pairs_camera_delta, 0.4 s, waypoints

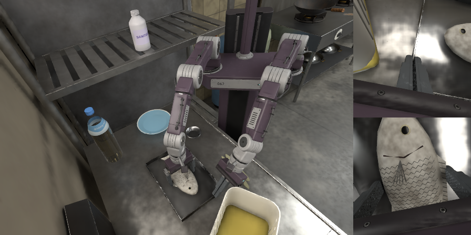R 24 267 902, 12 72 69, -84 44 -32, 110. L 167 316 818, -39 84 38, -54 -54 64, 2. Camera 834, -11 -72 -69

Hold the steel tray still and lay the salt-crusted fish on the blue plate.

R: position x=+0 y=+2 z=+2 rotation rx=-0.1 ry=+0.0 rz=+0.0 | L: position x=+0 y=+0 z=+0 rotation rx=+0.0 ry=-0.1 rz=+0.1 grip=-2
